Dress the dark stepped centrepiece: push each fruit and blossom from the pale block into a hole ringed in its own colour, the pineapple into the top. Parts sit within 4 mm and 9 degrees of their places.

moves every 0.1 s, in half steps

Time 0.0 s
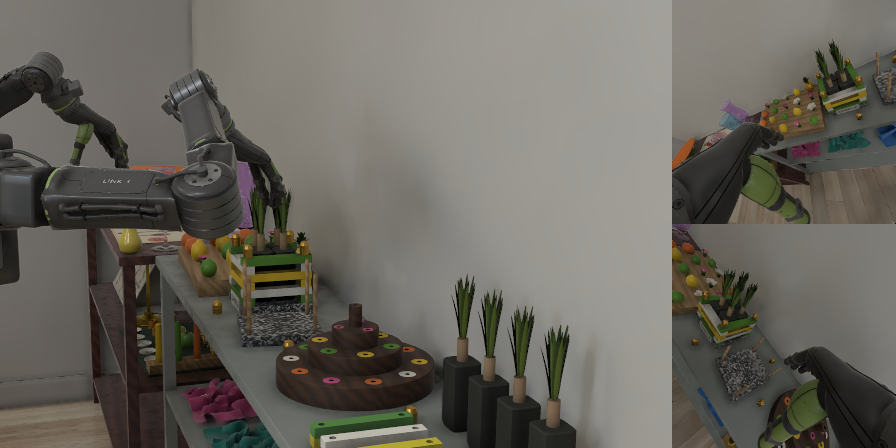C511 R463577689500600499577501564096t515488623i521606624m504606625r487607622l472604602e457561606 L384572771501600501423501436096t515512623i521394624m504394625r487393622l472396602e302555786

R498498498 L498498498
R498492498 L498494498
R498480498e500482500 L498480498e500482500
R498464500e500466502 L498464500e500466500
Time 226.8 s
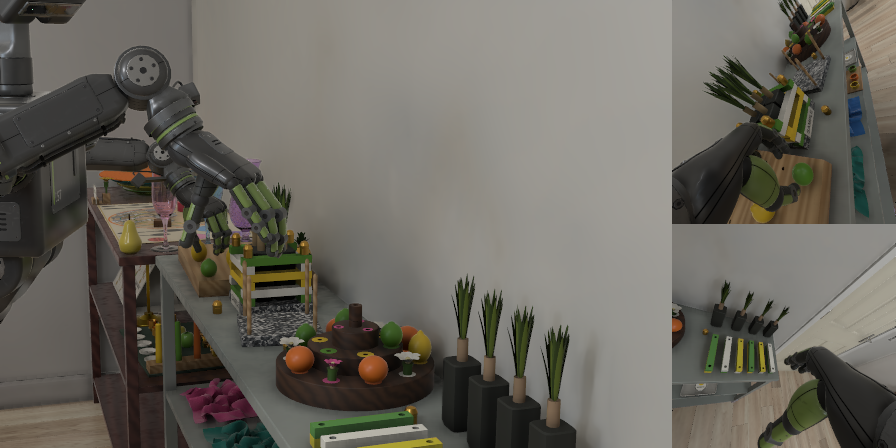C511 R469565554499600500596501474096t515488623i521606624m504606625r487607622l472604602e381547538 L437618791514599505419509558044t515483624i523423625m506424625r490460566l479461560e340567793

hold
hold
L500508500
L500520502
L500530502
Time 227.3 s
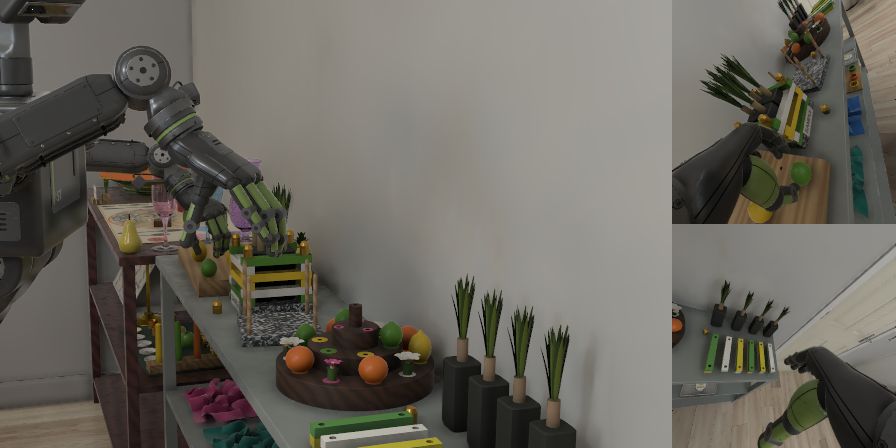C511 R469565554499600500596501474096t515488623i521606624m504606625r487607622l472604602e381547538 L437620791514599505419509558044t515483624i523423625m506424625r490460566l479461560e340567793

L500534502
L500528500
L500518500
L502510500
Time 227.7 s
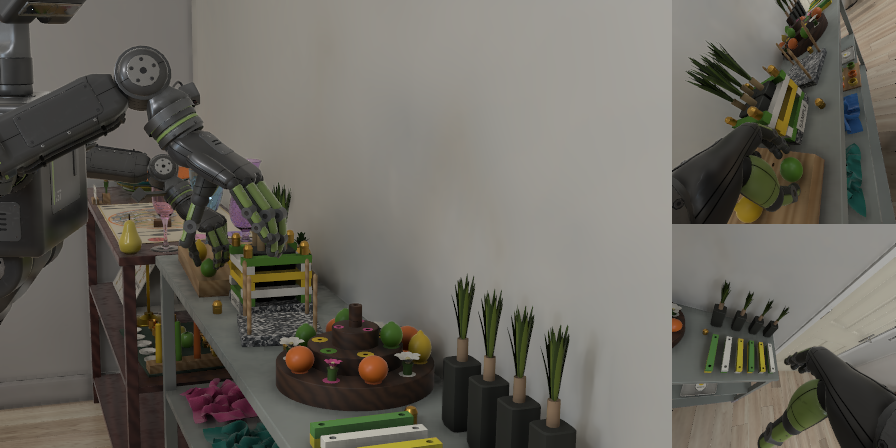C511 R469565554499600500596501474096t515488623i521606624m504606625r487607622l472604602e381547538 L437626791514599505419509558044t515483624i523423625m506424625r490460566l479461560e340568793

L502506500
hold
hold
hold
Lt500488500i501512500m500511500
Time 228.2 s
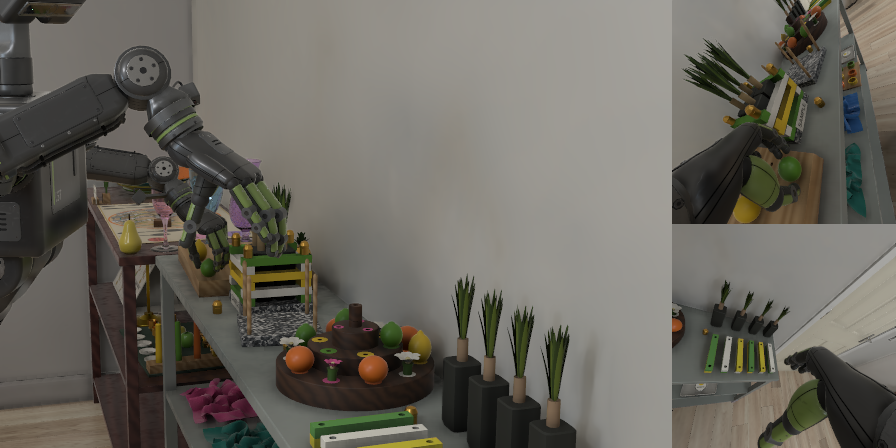C511 R469565554499600500596501474096t515488623i521606624m504606625r487607622l472604602e381547538 L437627791514599505419509558044t515483624i523423625m506424625r490460566l479461560e341568793

hold
Lt500495500i500505500m500505500
Lt501489497i499503498m500503498r500500499l500500499
Lt503473491i498511496m500510495r500500497l501500497
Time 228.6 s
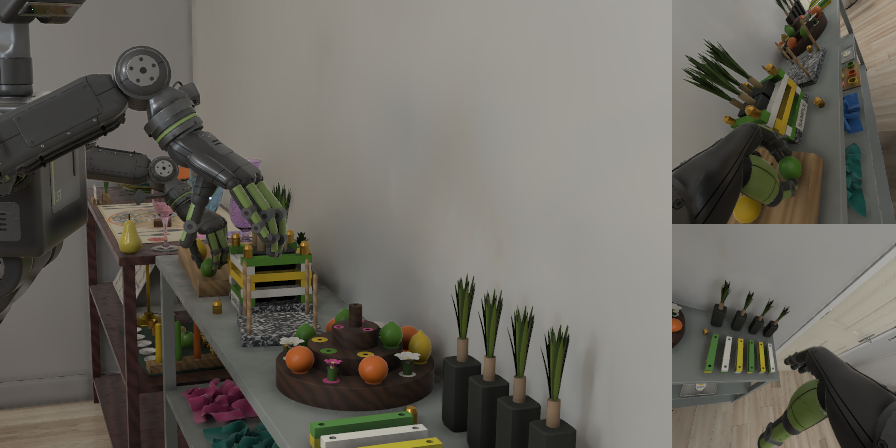C511 R469565554499600500596501474096t515488623i521606624m504606625r487607622l472604602e381547538 L437627791514599505419509558029t515475624i524430625m506431625r490460565l479461559e341568793

Lt505461483i497519493m499517492
Lm499518493r500500497l501499497
L500498500t504462483i497522493m499519492r500500497l501500497
L500490500l500500498
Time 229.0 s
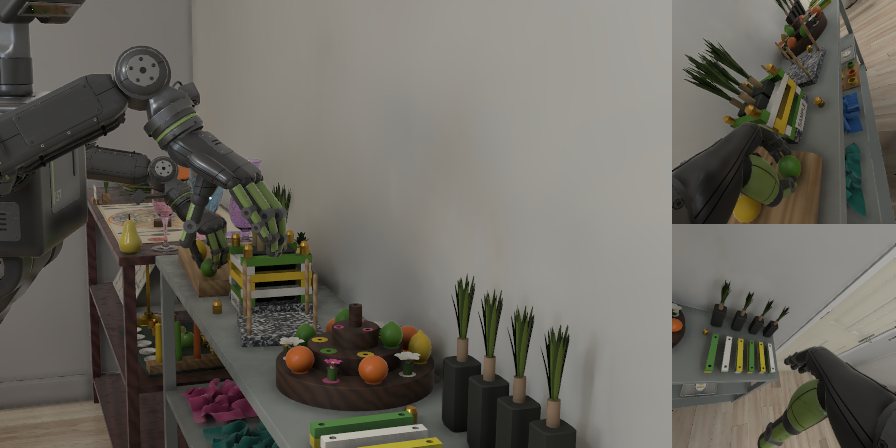C511 R469565554499600500596501474096t515488623i521606624m504606625r487607622l472604602e381547538 L437627791514599505419509558026t516472624i523431625m505432624r490460562l479461556e340568793

L502480500m501519492r500500497l500500498e498502498
L502468500t503465485i498521494m501518493l500500498e498500498
L502456498t503466486i498520494m501517493r500499497l500499498e498494500
L502442492t502468487i498518494m500516494l500499498e498486502
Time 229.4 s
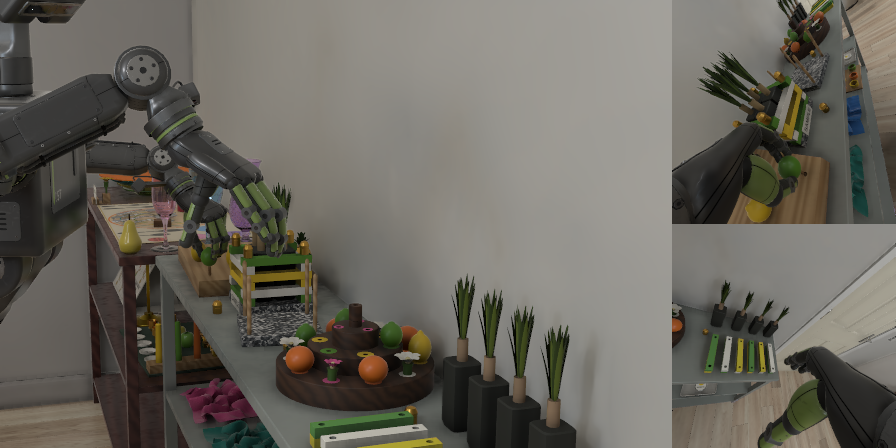C511 R469565554499600500596501474096t515488623i521606624m504606625r487607622l472604602e381547538 L437619791514599505419509558026t515473624i524431625m506432625r490459558l479460553e340567793

L502430484t502470489i498517495m500514495r500499498e498486502
L505418468500502502500t501472490i498516496r500499498l500499499e500486504
L509412452t501474491i498515496m500513495l500499499
L513416438500502500500t501475491i498514496r500499499
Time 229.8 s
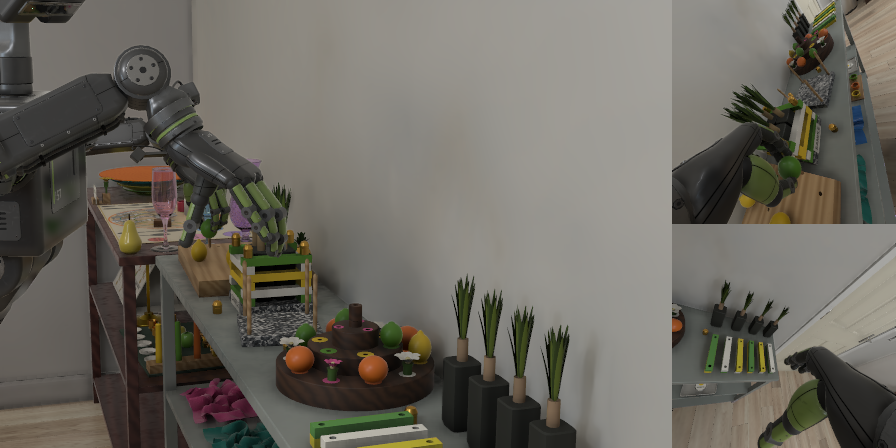C511 R469565554499600500596501474096t515488623i521606624m504606625r487607622l472604602e381547538 L438602783514599505420508559027t514473624i524431625m506432625r490458556l478459551e340564794

L515420428t502475492m500512496r499498499
L517424424500502500500t502476492i498513496e536486521
L523426424t502475491e552486527
L531426431498502500500e567482531
